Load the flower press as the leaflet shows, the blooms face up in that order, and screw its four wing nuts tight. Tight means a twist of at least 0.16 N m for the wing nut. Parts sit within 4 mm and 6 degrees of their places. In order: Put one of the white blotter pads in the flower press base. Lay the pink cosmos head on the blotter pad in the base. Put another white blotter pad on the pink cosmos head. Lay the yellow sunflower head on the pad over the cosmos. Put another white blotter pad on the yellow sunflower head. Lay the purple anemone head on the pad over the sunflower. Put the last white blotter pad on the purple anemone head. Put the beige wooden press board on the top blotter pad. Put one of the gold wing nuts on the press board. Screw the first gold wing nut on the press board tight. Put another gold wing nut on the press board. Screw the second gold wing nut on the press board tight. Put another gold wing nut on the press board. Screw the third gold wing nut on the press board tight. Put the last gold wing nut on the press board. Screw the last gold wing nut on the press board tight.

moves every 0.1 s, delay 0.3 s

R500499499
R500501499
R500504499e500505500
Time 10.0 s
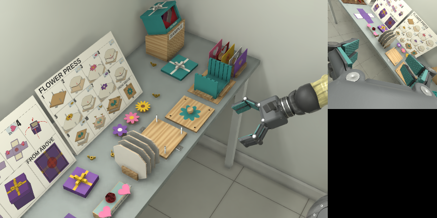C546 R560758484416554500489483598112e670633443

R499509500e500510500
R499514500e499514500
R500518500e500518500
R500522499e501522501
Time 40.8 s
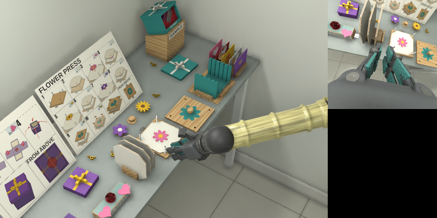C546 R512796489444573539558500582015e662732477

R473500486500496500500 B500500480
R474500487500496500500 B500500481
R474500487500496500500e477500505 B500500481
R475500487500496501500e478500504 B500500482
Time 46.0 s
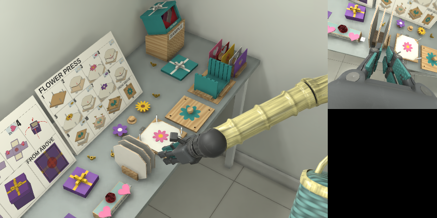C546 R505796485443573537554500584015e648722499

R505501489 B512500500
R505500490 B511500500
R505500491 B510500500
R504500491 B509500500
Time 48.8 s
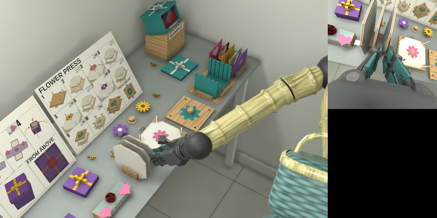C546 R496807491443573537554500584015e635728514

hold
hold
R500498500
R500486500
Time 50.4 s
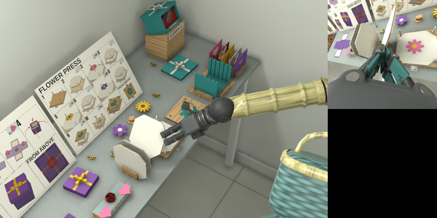C546 R506800509421561499547562563003e668741507

R509509515485501509500
R509509516485501509500
R509509516485501509500
R510509515485501509500
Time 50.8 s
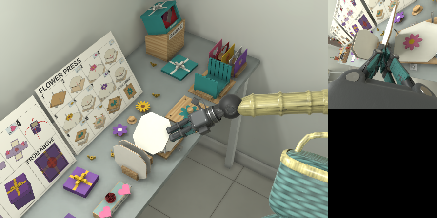C546 R511804517413547487538582544003e677756504

R510509515484501510500
R510510516483501510500
R508509515486501509500
R506506511490501507500e503528493
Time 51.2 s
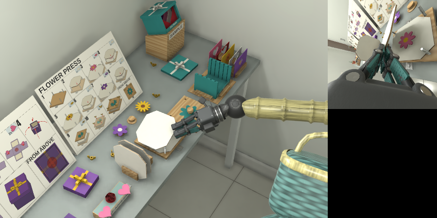C546 R515808524408532479527593523003e682772501

R503503505494501504500e502520495
R501501501497500502500
hold
R499500499
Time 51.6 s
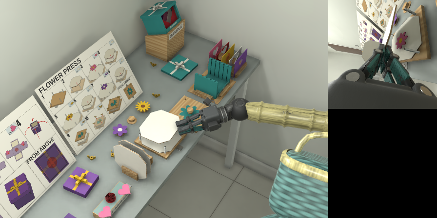C546 R519811530405517476516599505003e684785498

hold
hold
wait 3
R499499499
hold
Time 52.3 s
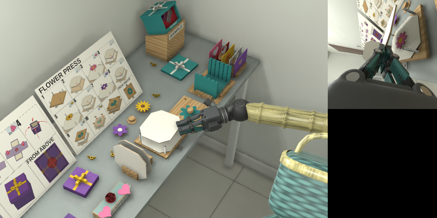C546 R519811530404516475515599504003e684787497

hold
R500504500500501500500
R501509500499501501500e501512496
R500513499e500519495
R500515499e499520495
R499514500e499520495
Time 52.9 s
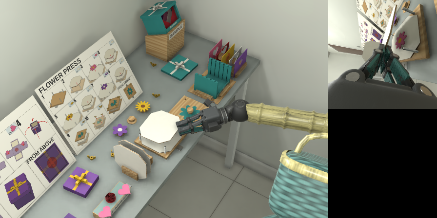C546 R519812530404516476515599503003e684787497

R499514500e499519495
R499513499e498516496
R500511499e499513496
R500507499
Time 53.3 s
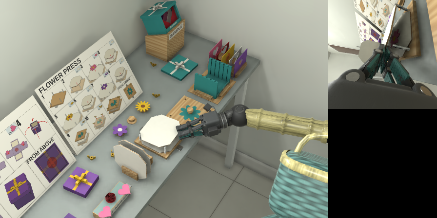C546 R519818530404515476515599503003e683796495

hold
hold
R499499500500500500513
hold
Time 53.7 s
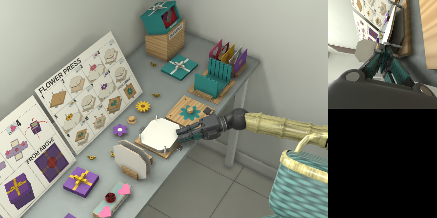C546 R519822530404515476514599503003e683801494

hold
R500500499
R501500500
R507500501
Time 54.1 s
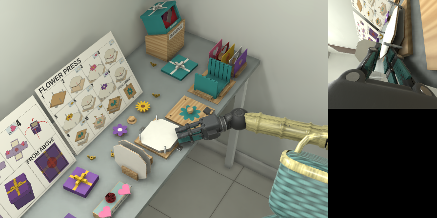C546 R519822530404514476514599503019e683801494

R514499502
R518497503
R518494503
R514481502
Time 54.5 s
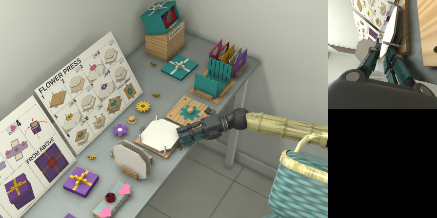C546 R521822530404515476514599502019e684801493

R508469501
R504470501
R502479501
R500489500
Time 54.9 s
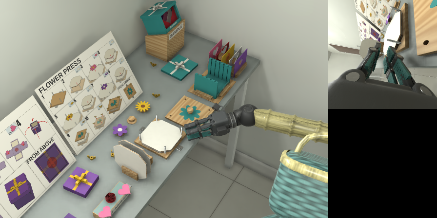C546 R528817532404514476514599502019e689797491

hold
hold
hold
R494495504506498500540
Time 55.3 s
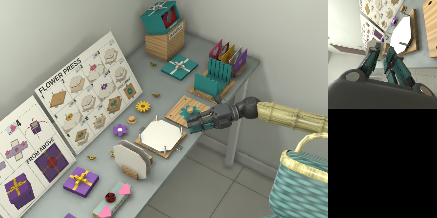C546 R529809532404515476515599503019e691793491

R487490510512494499540
R480485515517491499540
R476484518521490499540
R475485520523489498521
R473489521524489498500
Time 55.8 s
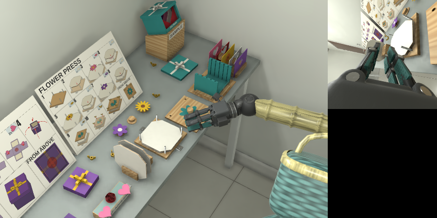C546 R526807534405517474514598512031e687793494

R472494522524489498500
R472498522523489499500
R472501523523489499500
R471504523524489498500
